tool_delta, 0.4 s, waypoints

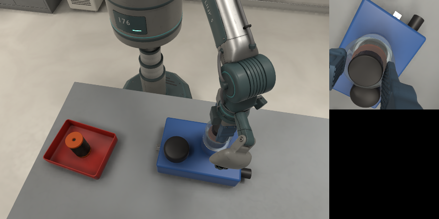R 139 592 274, 0 100 0, 6 0 -100, 53. Base. Camera 790, -2 85 52, 100 3 0

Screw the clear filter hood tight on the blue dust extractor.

R521489500500501388500 B500500500
